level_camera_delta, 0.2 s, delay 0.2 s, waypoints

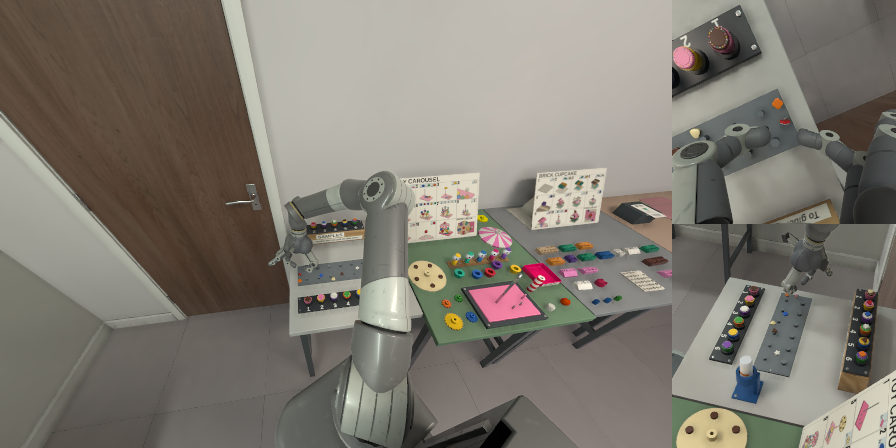R -156 773 601, -6 98 -19, -95 0 32, 30, tips 0 -28 158, 30 121 160, 0 25 160, -30 124 157. Camera 825, 0 66 75, 100 0 0

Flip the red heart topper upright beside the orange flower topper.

R500502498533495490501t500500500i500504496m500500500r500500500
